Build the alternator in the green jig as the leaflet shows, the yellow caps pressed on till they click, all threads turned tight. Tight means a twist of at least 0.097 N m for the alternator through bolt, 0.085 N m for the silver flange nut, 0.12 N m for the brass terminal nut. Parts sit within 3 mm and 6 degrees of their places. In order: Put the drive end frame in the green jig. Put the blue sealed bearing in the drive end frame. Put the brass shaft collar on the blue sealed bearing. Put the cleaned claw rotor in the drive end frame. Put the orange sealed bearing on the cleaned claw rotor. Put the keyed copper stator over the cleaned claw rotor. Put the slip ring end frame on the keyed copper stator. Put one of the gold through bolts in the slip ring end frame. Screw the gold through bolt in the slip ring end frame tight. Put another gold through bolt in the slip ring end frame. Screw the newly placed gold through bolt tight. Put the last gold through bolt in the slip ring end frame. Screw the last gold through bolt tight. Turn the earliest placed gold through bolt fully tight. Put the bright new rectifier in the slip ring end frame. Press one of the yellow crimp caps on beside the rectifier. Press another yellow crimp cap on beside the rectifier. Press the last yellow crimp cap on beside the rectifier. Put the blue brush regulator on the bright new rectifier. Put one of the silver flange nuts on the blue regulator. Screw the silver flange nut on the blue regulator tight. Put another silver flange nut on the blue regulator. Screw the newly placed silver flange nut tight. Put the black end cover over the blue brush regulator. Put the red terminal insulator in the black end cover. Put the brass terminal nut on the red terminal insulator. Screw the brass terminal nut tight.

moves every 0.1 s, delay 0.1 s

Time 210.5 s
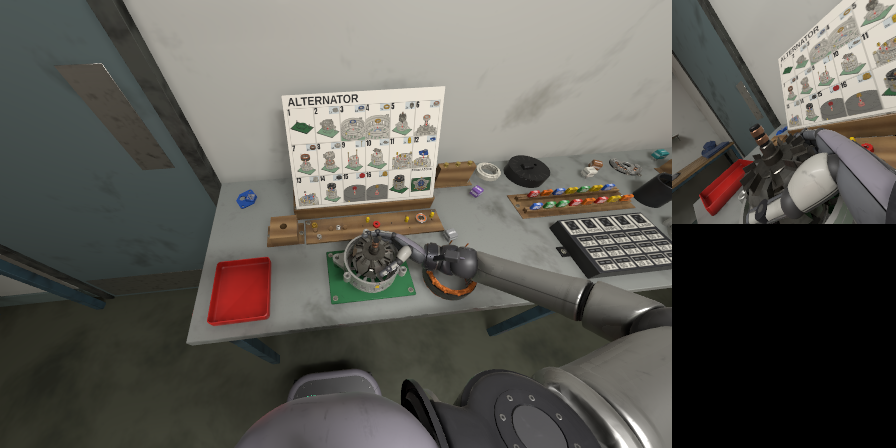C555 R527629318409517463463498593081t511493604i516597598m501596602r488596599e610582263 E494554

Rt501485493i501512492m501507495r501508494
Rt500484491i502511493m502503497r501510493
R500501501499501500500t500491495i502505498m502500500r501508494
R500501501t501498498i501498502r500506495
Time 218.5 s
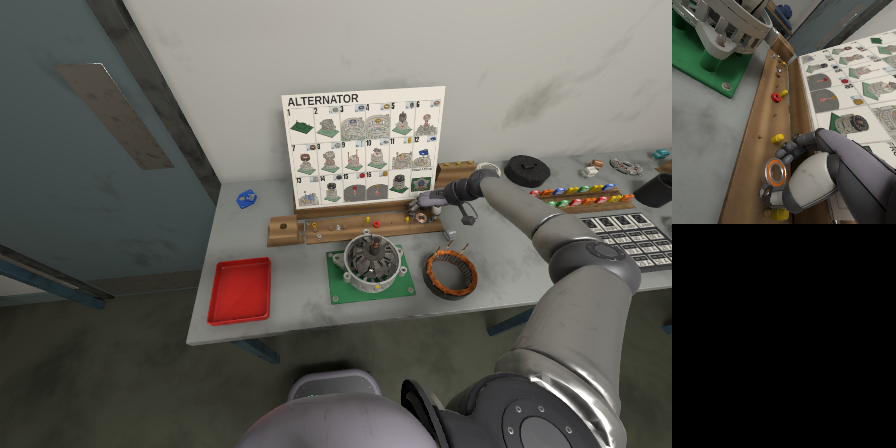C555 R569651363500600501408499540035t513516604i520563605m505563605r491534556e595583287 E494554

Rt500504500i500495500m500495500
Rt500499500i500499500m500498500
Rt500504499i500498499r500500499
Rt500509498i500497499m500498499r500500497
Rt501513498i500495499m500496499
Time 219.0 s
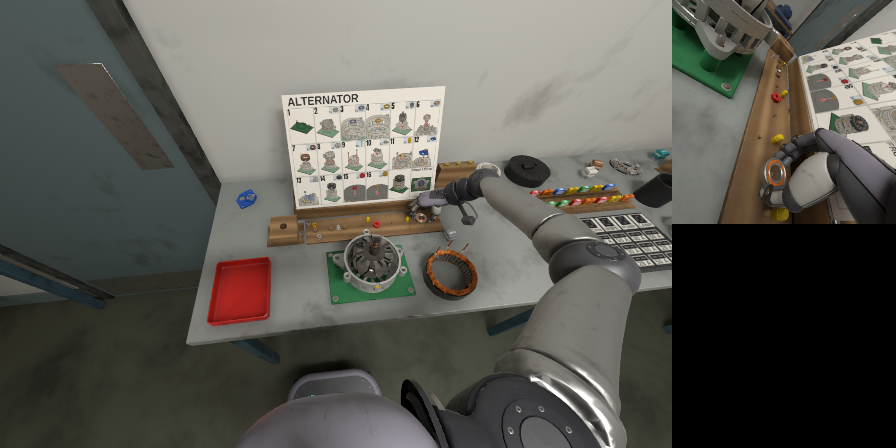C555 R569651363499600501408499540032t513516605i520560605m505560605r491534556e595583287 E494554

Rm500496498
Ri499494499m500494498r500500498
Ri499493499r500500498
Rr500500498
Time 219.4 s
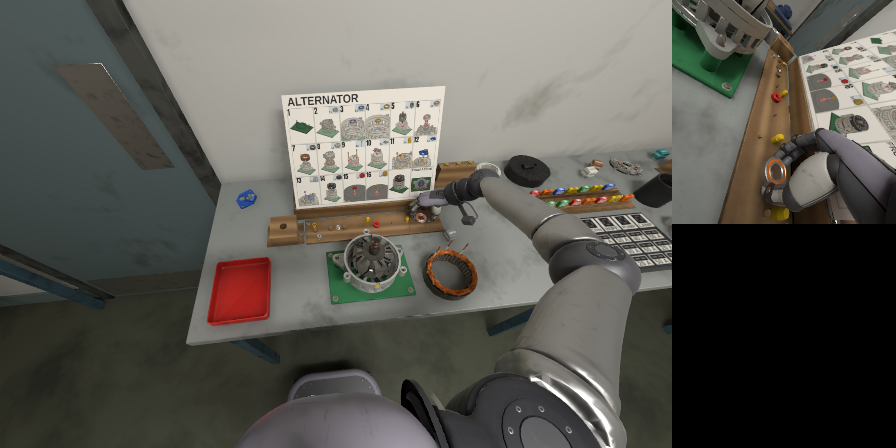C555 R569651363500600501408499540029t513518604i520560605m506560605r491534553e595583287 E494554

Rr500500498
hold
R498493498i499494499r500500498
R495484496500499500500
R489471490500498500500r500501498
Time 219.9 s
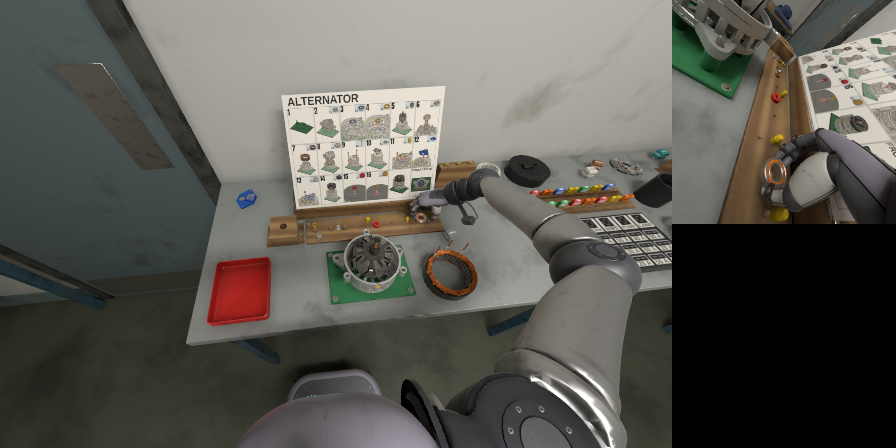C555 R569651363500600501408499539029t513518605i520559606m506560605r491534550e595583287 E494554

R481460480500497500500
R473452472500496500500
R468447466500495500500
R465445464500494500500r500501499e517485476
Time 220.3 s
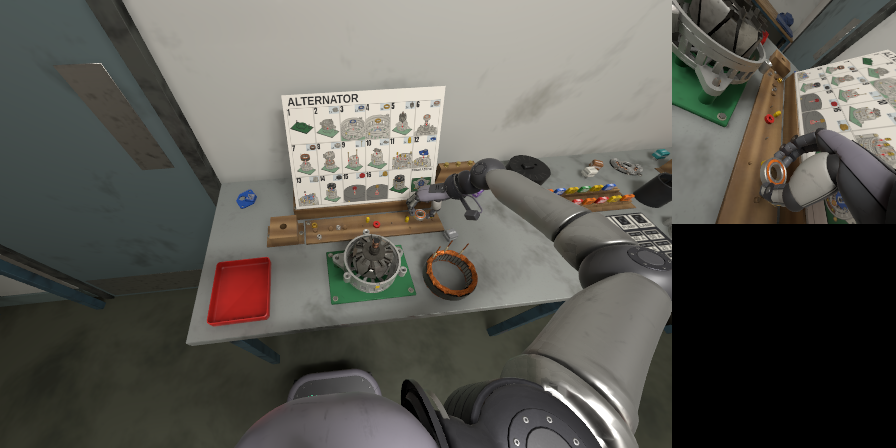C555 R563639357500600501407499536029t513518605i520559606m506560605r491535548e600578282 E494554

R464444464500494500500e513488478
R464445463500494500500
R463446463500494500500
R461451460499494500500
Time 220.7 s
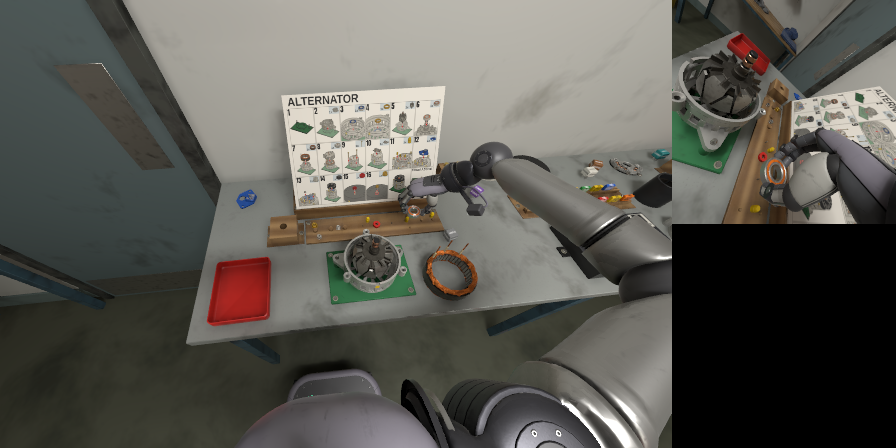C555 R552621346500600501405499530029t513518605i520559606m506560605r491536547e605573274 E494554

R457458457499493500500
R454470453499493500500
R451482451500492500500
R454494454500493500500
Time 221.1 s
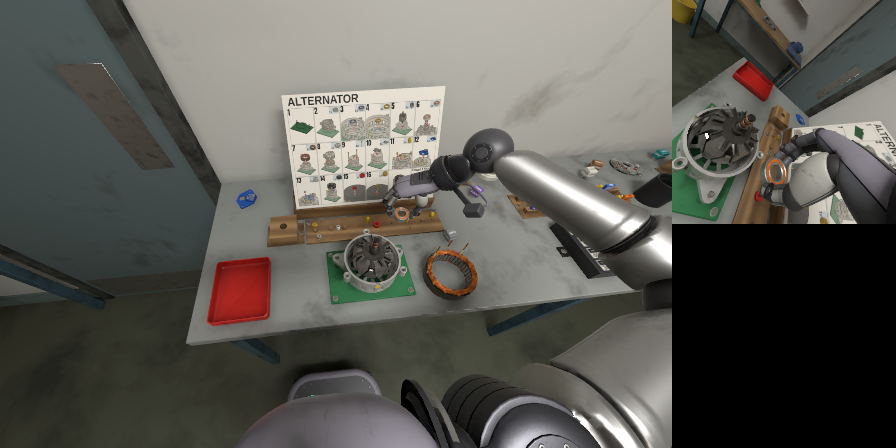C555 R539608332500600501403500523029t513518605i520559606m506560605r491536547e607570271 E494554

R460502461500494500500
R471506472499496500500
R483505484
hold
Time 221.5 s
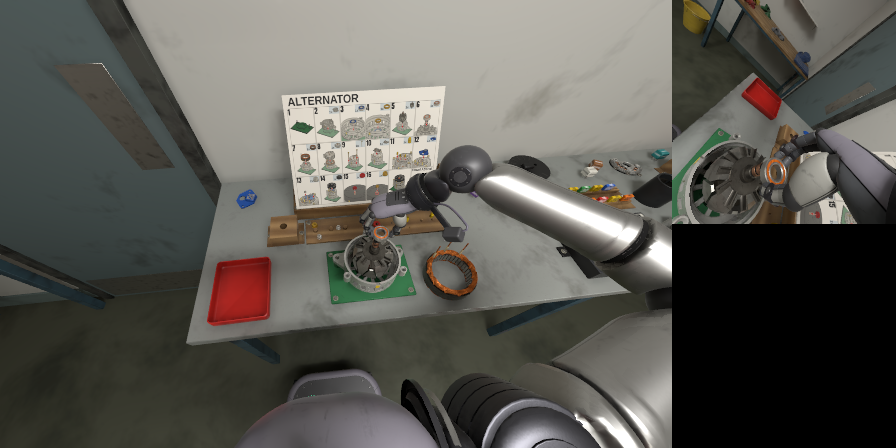C555 R527608320500600501401500517029t513518605i520559606m506560605r491536547e607569271 E494554

hold
Rt502512498m499495499
hold
hold
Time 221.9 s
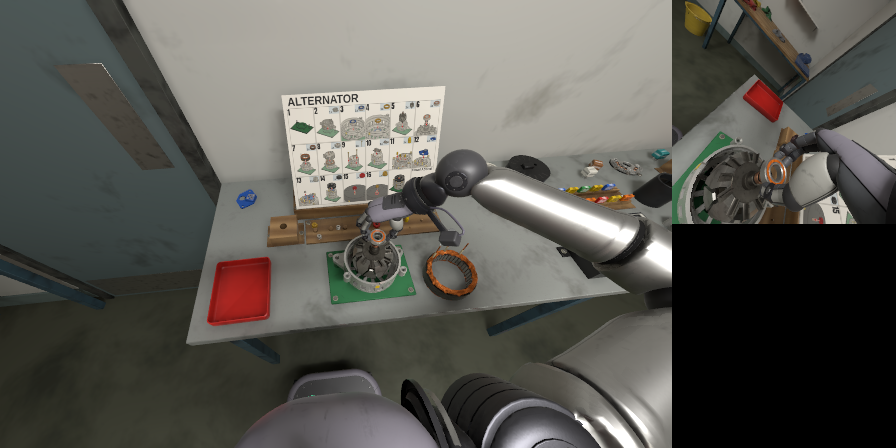C555 R526609319500600500401500516029t513518605i520559606m505560605r491536547e606569271 E494554

hold
hold
R499500500
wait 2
R499501500
R499502501499500501500
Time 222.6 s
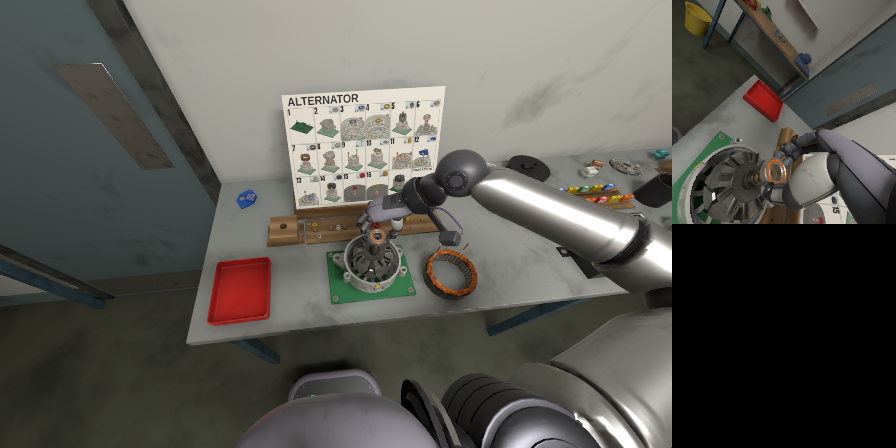C555 R526609319500600500401500516029t514518605i520560606m505559605r491536547e606569271 E494554

R499504501498500501500
R499506501t500511497
R499507500
R499507499
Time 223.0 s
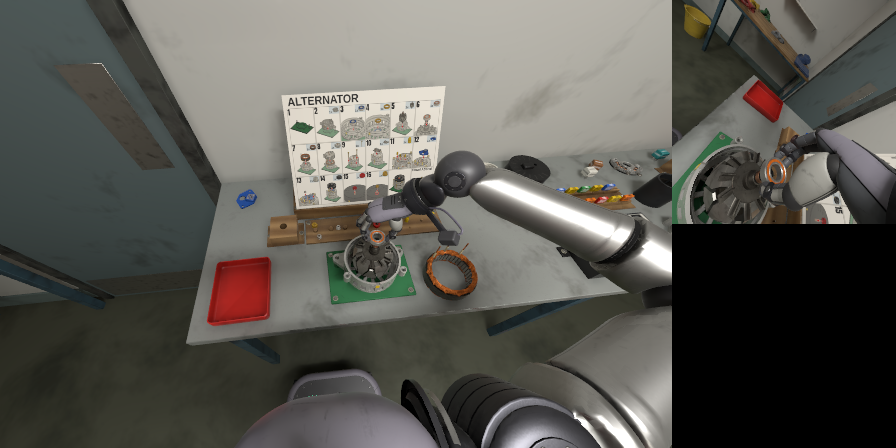C555 R526610320499600499401499516029t514518604i520560606m505559605r491536547e606569271 E494554

R499506499
R499506499
R499506500
R499507500
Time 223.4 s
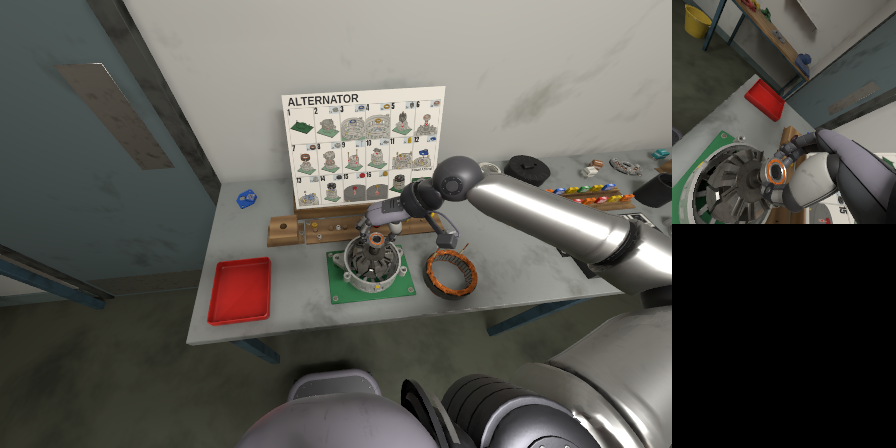C555 R526613319499600498401499516029t513518604i520560606m505560605r491536547e606570272 E494554

R499507500
R499507500
R499507499
R499507499
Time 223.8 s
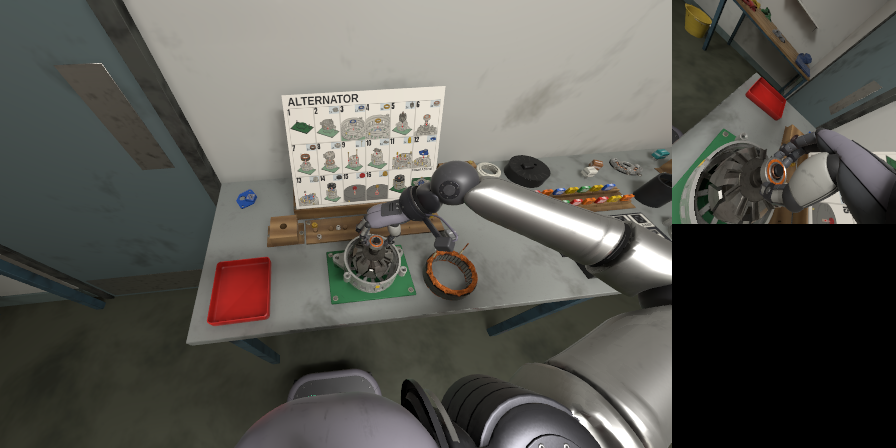C555 R526615320499600498401499516029t513518604i520560606m505560605r491536547e606570272 E494554

R499506499
R499506500
R499506500
R499507500
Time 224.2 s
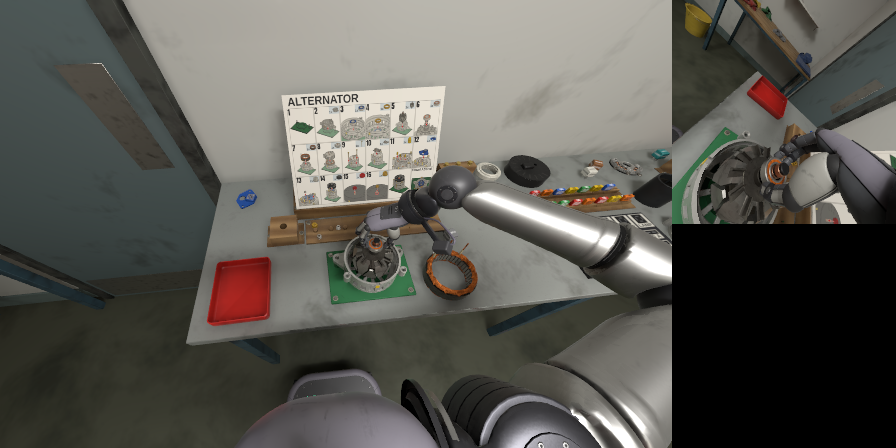C555 R526617320499600498401499516029t513518604i520560606m505560605r491536547e606571272 E494554

R499507500
R499507500t499511498i499493498m501495498
R499505500
hold
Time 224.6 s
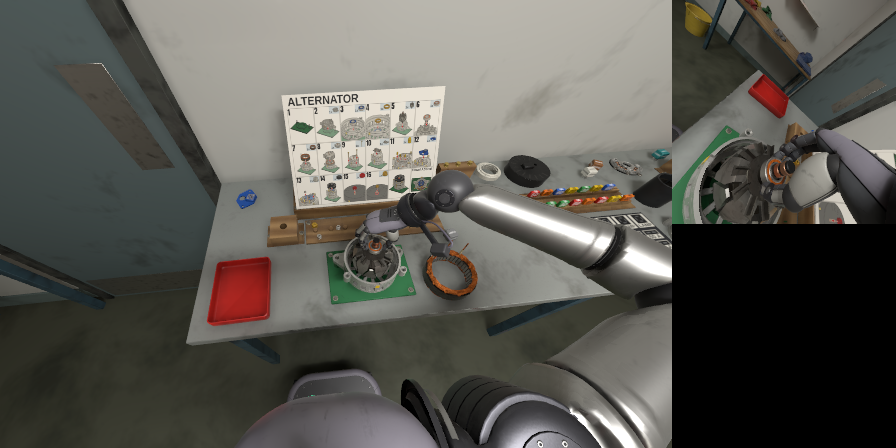C555 R526620320499600498401499516029t513518604i520559605m505559605r491536547e606571272 E494554

hold
R499501500t500509498i499496499m500497499
Rt500503500i500499500m500499500
Rt500499500i500501500m500501500
Rt500498500i500502500m500502500
Rt500497500i500503500m500503500
Rt500496500i500504500m500504500
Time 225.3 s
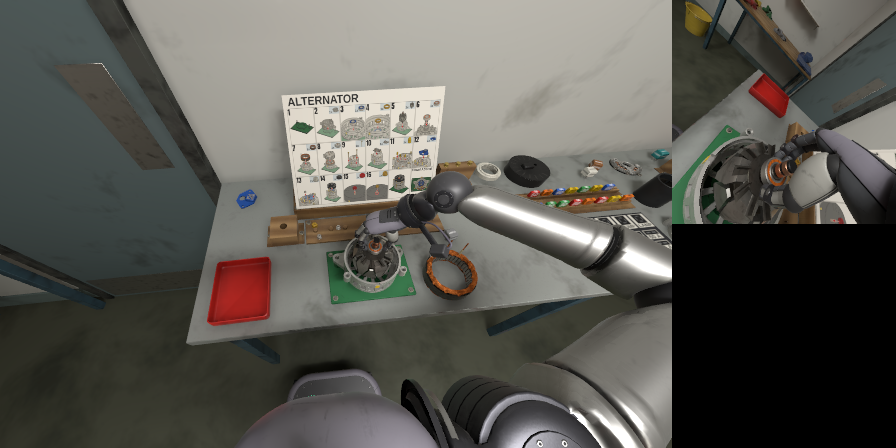C555 R526620320499600499401499516032t512516604i520561605m506561605r491536547e606571272 E494554

Rt500495500i500506500m500506500r500499504
Rt500497500
Rr500499504
Rr500499504
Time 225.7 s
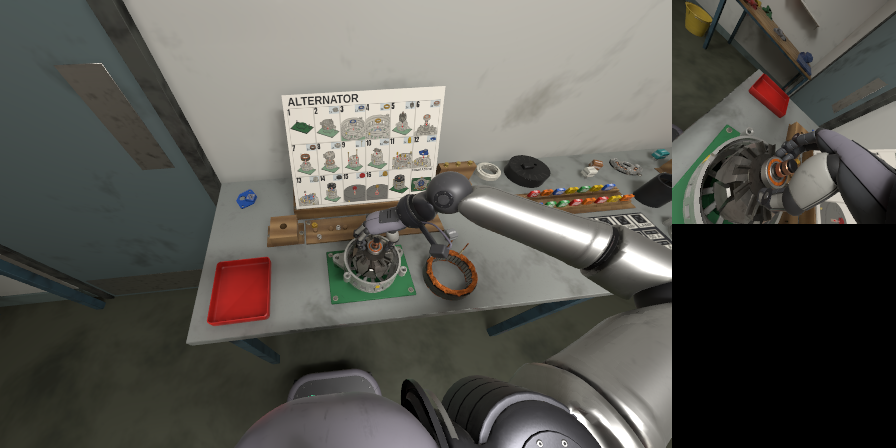C555 R526620320499600498401499516042t512511604i520566605m506566605r492535550e606571272 E494554

R499497499r500499504
R499484499
R500468499500499500500t501505500i500496500m499496500r500500502e500496499
R504455497500496498500i500495500m499495500e501495498
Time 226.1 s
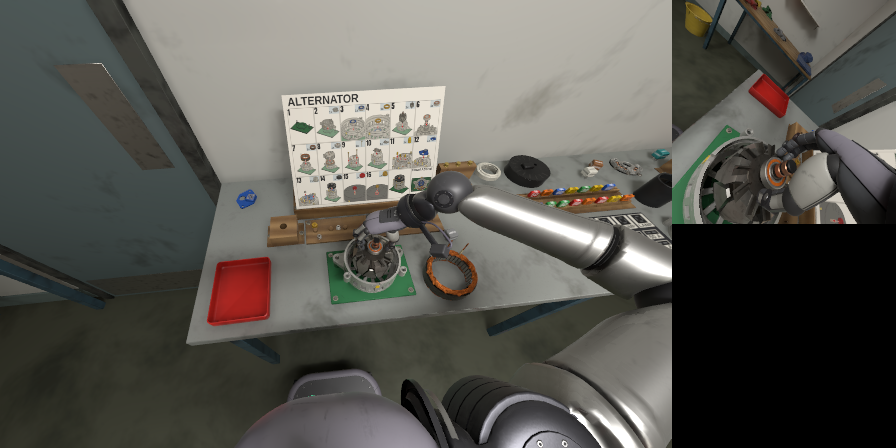C555 R526619320499600498401499516044t512511604i520567605m506567605r492534554e606571272 E494554

R510451495501491496500t500505500i500495500e500491498
R521464490501482493500t500504500i500495500m500496500e501492496
R531481487502473490500t500501500i500499500m501500500e502496495
R539499484502467487500t500505500i500498500m500498500r500500499
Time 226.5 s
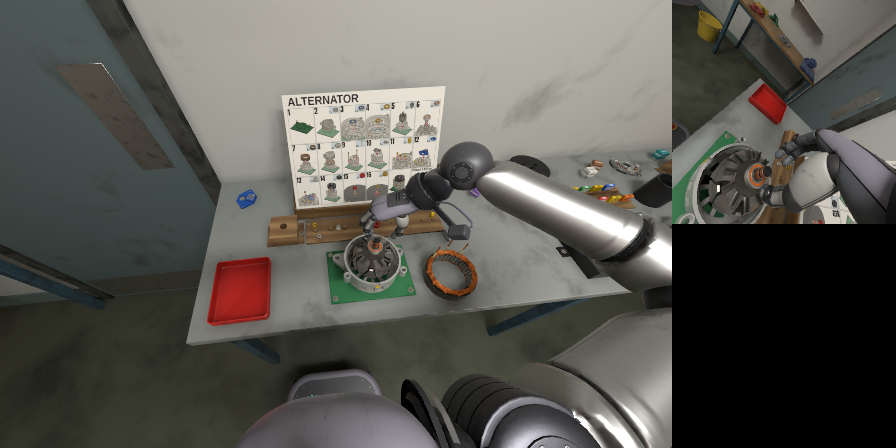C555 R529606318502600500400502508033t513516604i520562605m505562605r492534555e606569271 E494554

R543509482503464486500t500502500m500498500r500500501
R544519481504464486500t500503500i500498500m500498500r500499500
R544527481505464486500t500501500i500499500r500500501
R544536480507464487500t499500500
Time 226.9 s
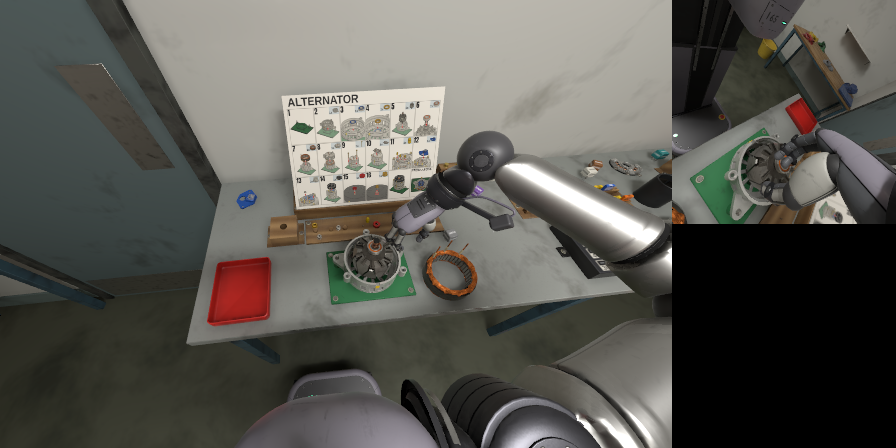C555 R543607313515599507406517471028t513519604i520560605m505560605r492534556e608569268 E494554

R544543481508464488500t500499500
R544547481509464488500
R543548481509465489500
R537545483508469490500
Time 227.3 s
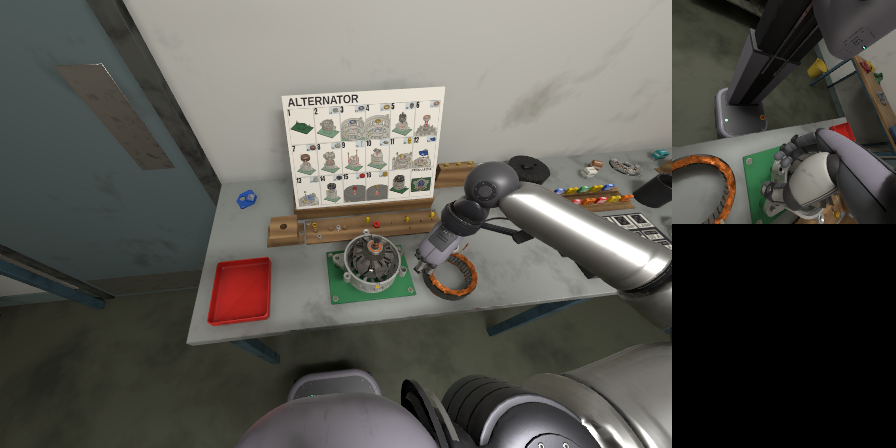C555 R558620308523595523427532440028t513519604i520559605m505560605r492534556e611573259 E494554

R530540486506475492500
R518528491504484495500
R509515496502492497500
hold
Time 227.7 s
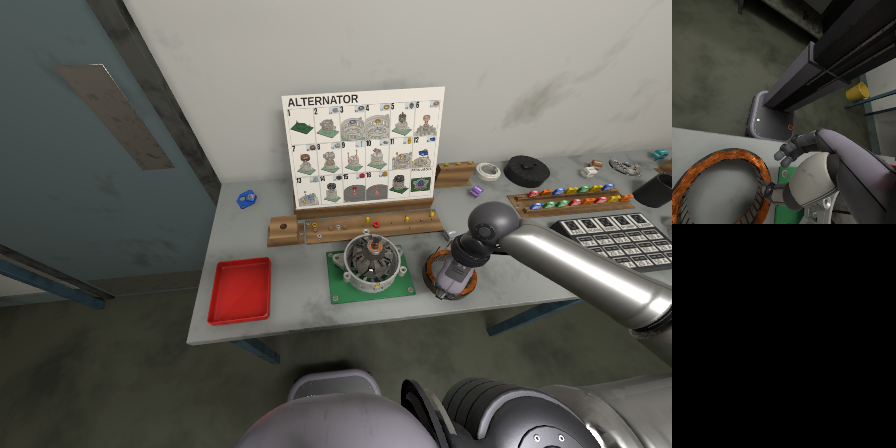C555 R569633304522590537452543424028t513519604i520559605m505560605r492534556e613576250 E494554

hold
hold
R499513499499500500500
R500526498499501500500
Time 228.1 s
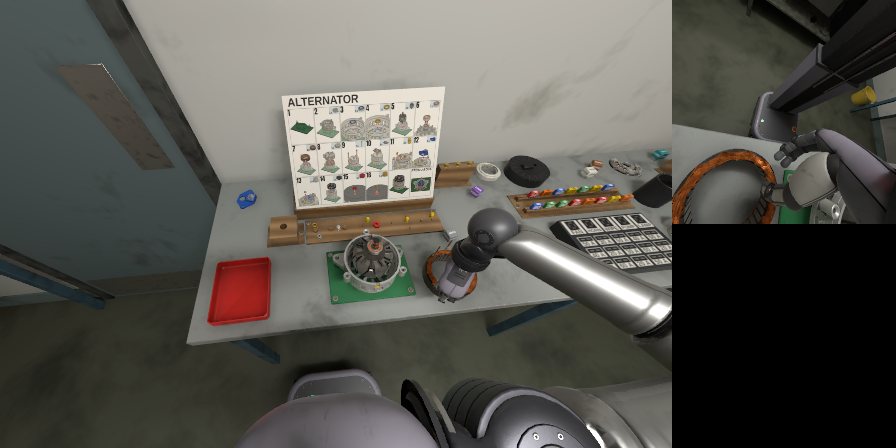C555 R570635304522590538454544423028t513519604i520559605m505560605r492534556e613577249 E494554

R500533498
R500529498
R499519499
hold
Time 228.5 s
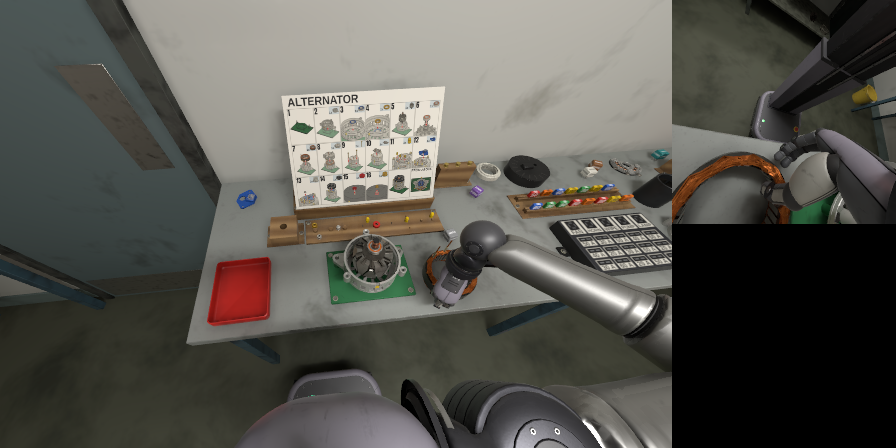C555 R570644303523590537453544423028t513519604i520559605m505560605r492534556e613577251 E494554

hold
Rt500504500i500496500m500496500
Rt500505500i500495500
Rt500505500i500495500m500496500
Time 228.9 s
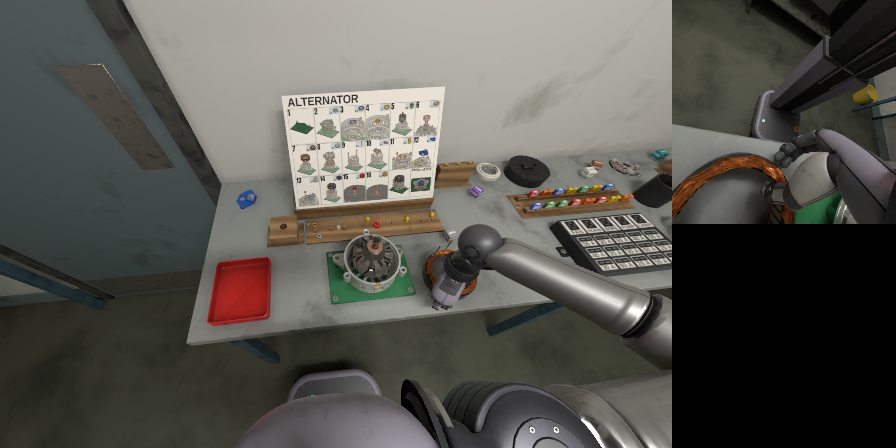C555 R570646303523590537453544423025t513520604i520558605m505558605r492534556e613577251 E494554

Rt500505500i500495500m500496500
Rt500499500i500495500m500496500
Rt500499500i500495500m500496500
Rm500496500
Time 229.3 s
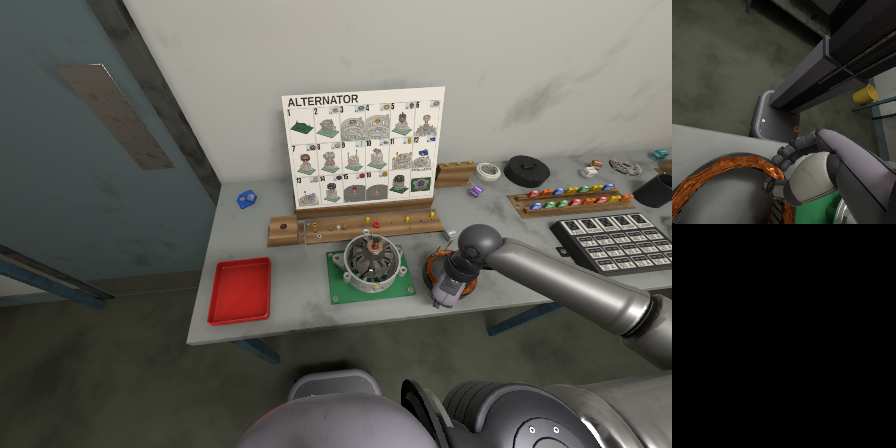C555 R570646303523590537453544423017t513522605i520551606m505552605r492534556e613577251 E494554

Ri500500499m500496501
Rm500495501
Rt500508499i499495499m500498499r500500499
Rt502522493i498488497m499491495r500500498
Rt504534485i497483494m499485491r500500497
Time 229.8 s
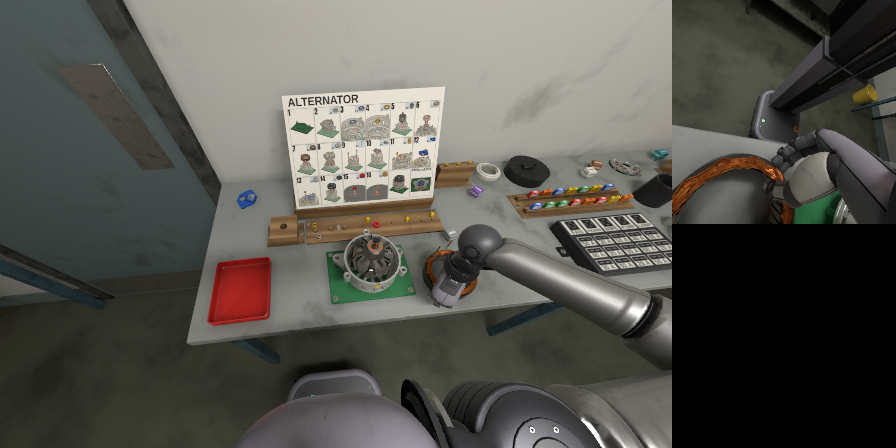C555 R570646303523590537453544423015t513523605i520550605m506551606r492534555e613577251 E494554

Rt504536482i497482492m499483490
Ri497481491m499482489r500500498
Rr500500498
Rm501483491r500500498
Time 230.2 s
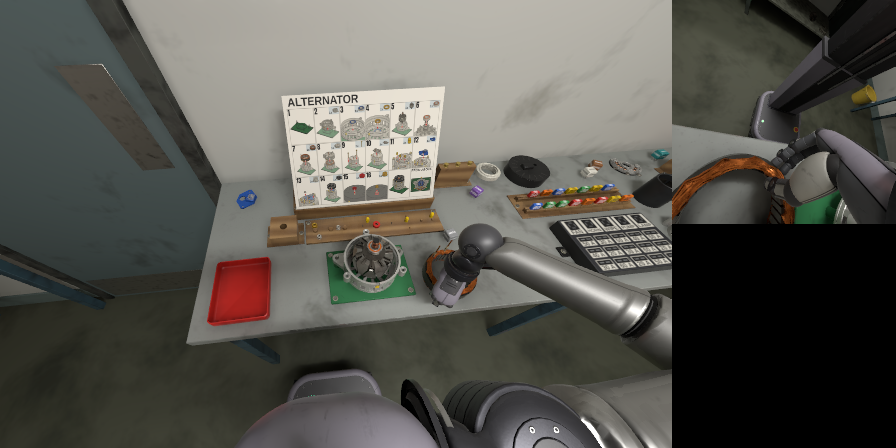C555 R570646303522590537453543423012t512525604i518548605m503550605r492534553e613577251 E494554

Rr500500498
hold
Rr500500498
hold
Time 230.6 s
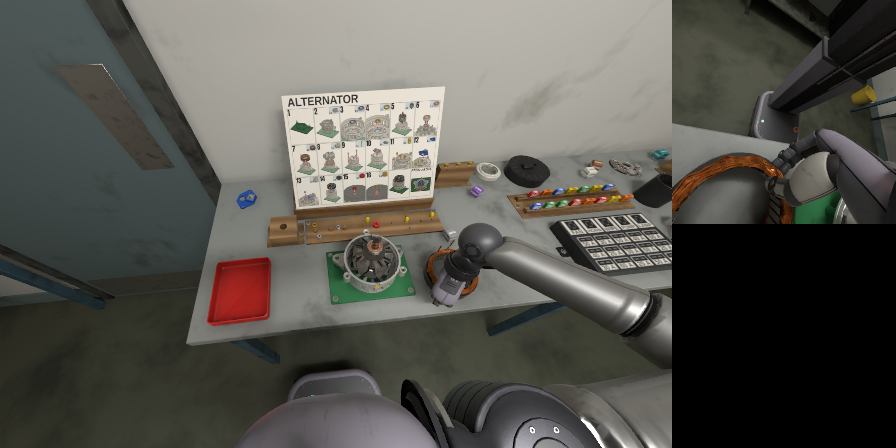C555 R570646303522590537453543423011t513525604i517548605m504549604r492534550e613577251 E494554

hold
R499494499r500501498
R499488499
R499479499
R499470500
R497461500502502499500t503535482i499480491r500501499
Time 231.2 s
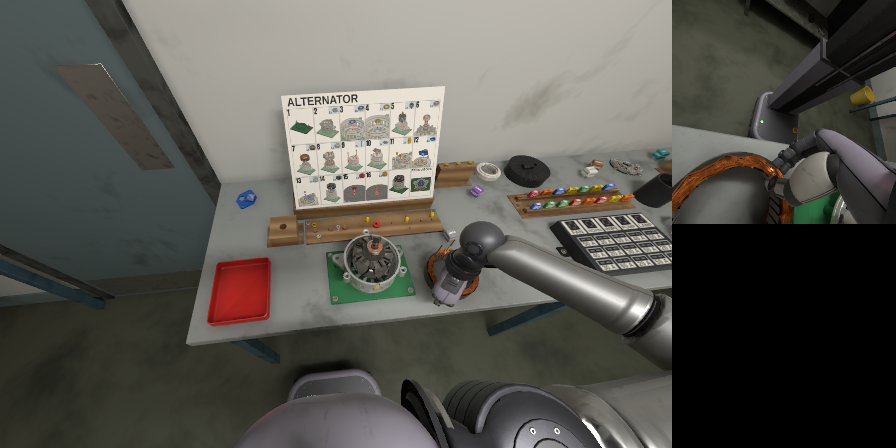C555 R570644303522591536453542422012t513525604i517549605m504550605r492535548e612577251 E494554

R496450501502504499500
R494443503501510499500
R492439504501515498500
R489442506501521498500
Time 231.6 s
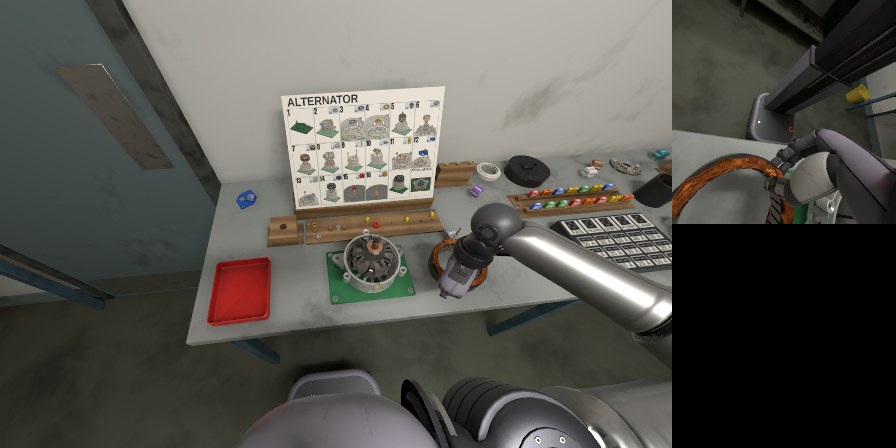C555 R569630303523591535450542424011t511525604i519548605m505550605r491536547e613576249 E494554

R487446508502525498500i497482491
R486452509502527499500
R486456509502527499500
R486459509501527499500
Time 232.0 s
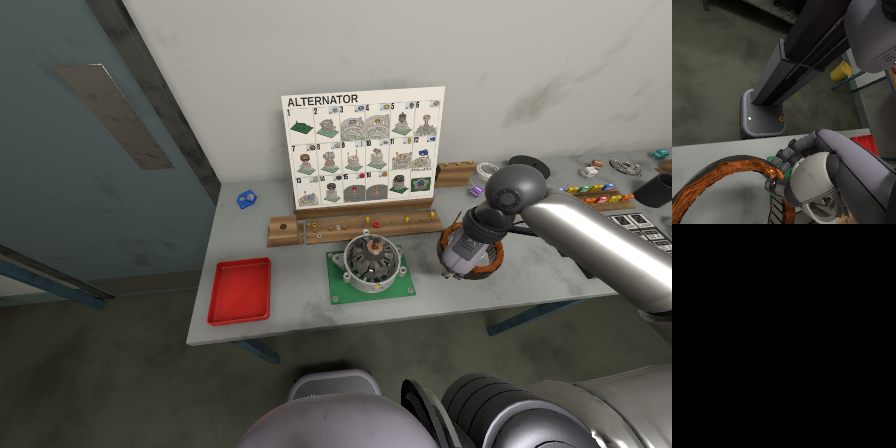C555 R566613305532591528433542439011t511525604i519548605m505550605r492536547e612574254 E494554

R487460509501527499500
R487461510501528498500
R487462510501528498500
R487467509501528498500
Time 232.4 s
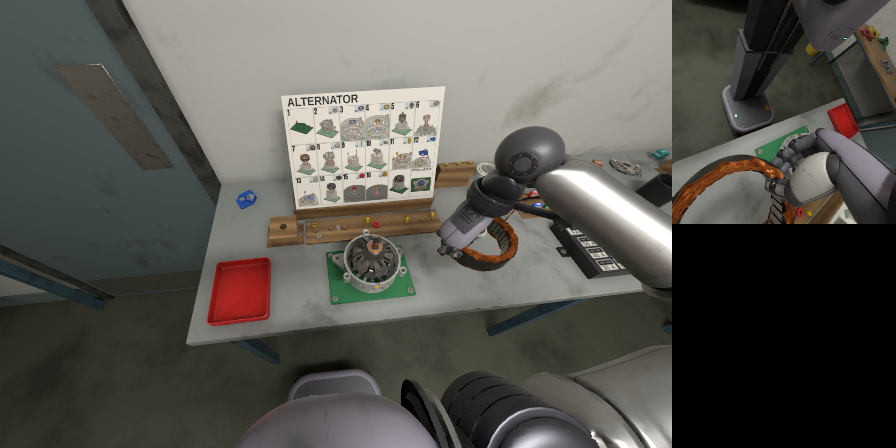C555 R563601308538591517417542462011t511525604i519548605m505550605r491536547e611570259 E494554

R487472509501527498500e495492515
R487478509501527498500
R487482509501528498500
R487486510501528499500
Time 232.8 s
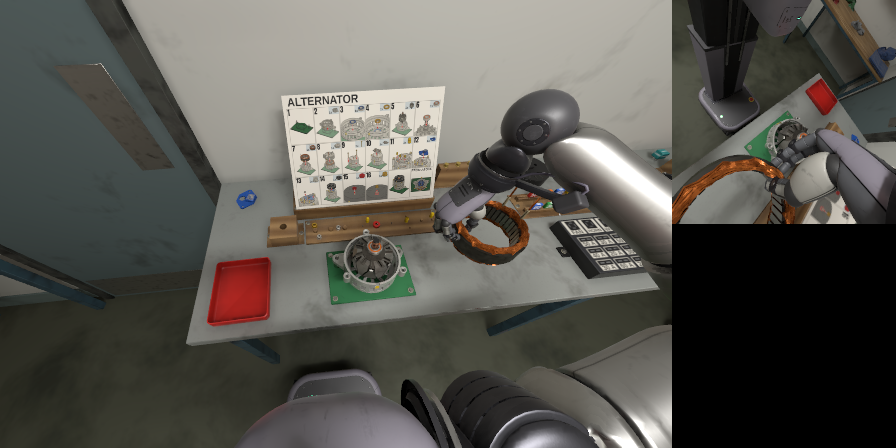C555 R559592311542591504410542489011t511525604i519548605m505550605r492536547e609567265 E494554

R487488509501528499500
R487491509500527498500t506535482
R488493509500527498500
R488494509500527498500
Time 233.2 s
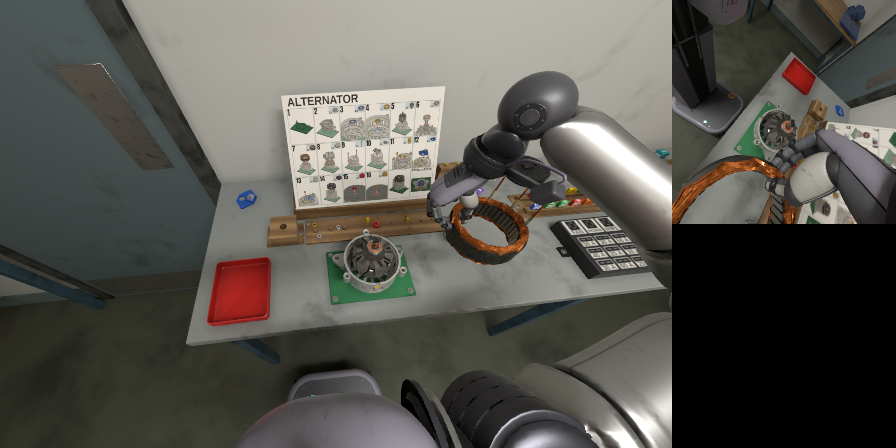C555 R556589314541591491411542517011t511525604i519548605m505550605r492536547e607565268 E494554

R488495509500527498500
R488496509500527498500
R488496509500527498500
R488497509500528497500
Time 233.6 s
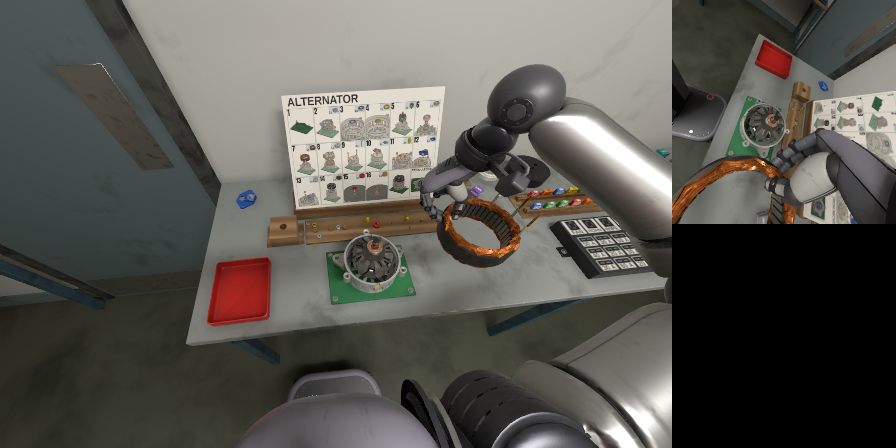C555 R552588317537591479420542543011t511525604i519548605m505550605r492536547e606563270 E494554

R488497509499528497500
R489499509499528498500
R489499509499527498500e496499509
R489501508500527498500
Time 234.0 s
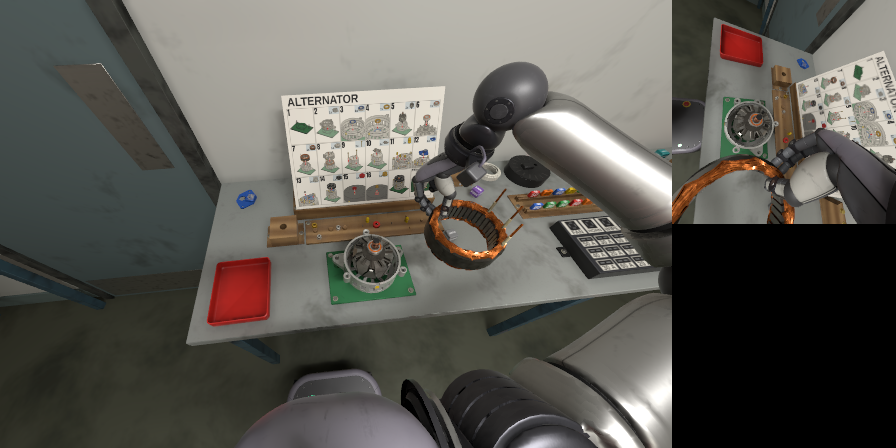C555 R549588320530590468438543565011t511525604i519548605m505550605r492536547e604561273 E494554

R489502508499527498500
R488504508499527499500
R489505508499527499500
R489507508499527499500
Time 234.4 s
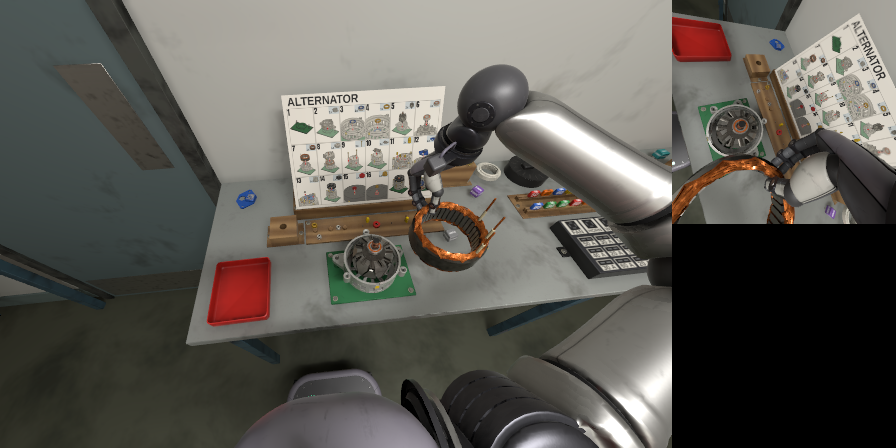C555 R545589323519590461461543581011t511525604i519548605m505550605r492536547e602561276 E494554

R489510508499528499500
R489513508499528499500
R489515508499528499500
R490516507499527499500
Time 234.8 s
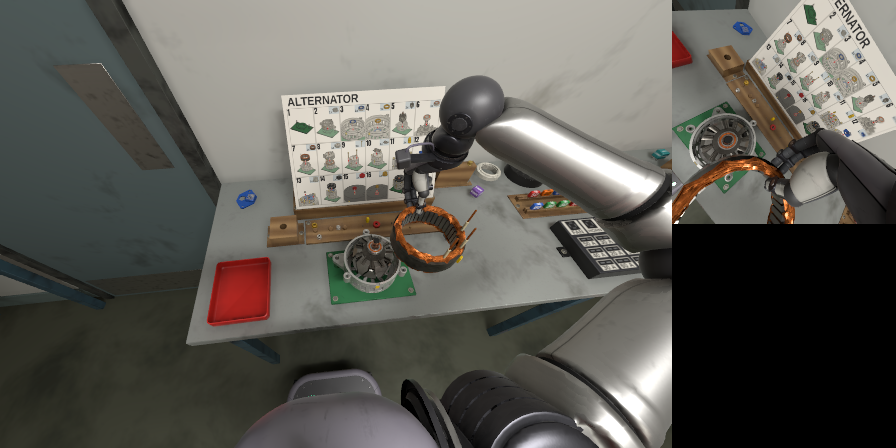C555 R542593325507590457487543589011t511525604i519548605m505550605r492536547e600560278 E494554

R490517507499527500500
R490517507499527500500e494503510
R490517507499527500500e494506511
R489517507499528500500e493506512
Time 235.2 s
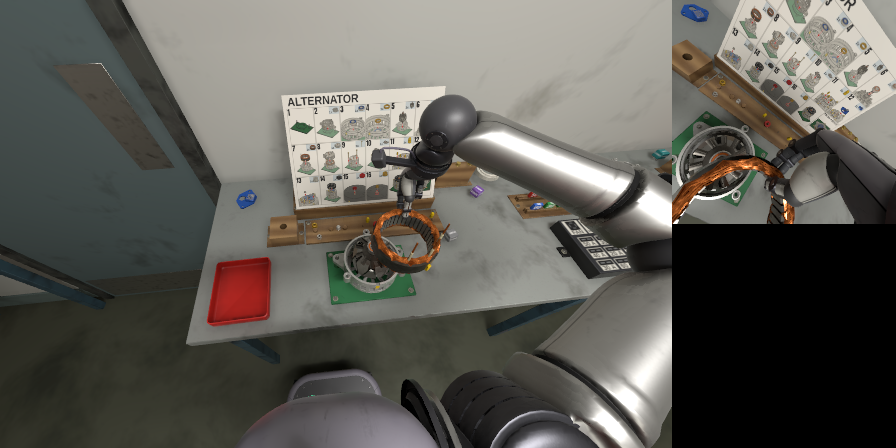C555 R538600328494590458515543589011t511525604i519548605m505550605r492536547e599560281 E494554

R489517507499527500500e492504512
R491517506499523500500e494502509
R493516504499517500500e495502507
R496510501499510500500t506535483i497481491e498501503
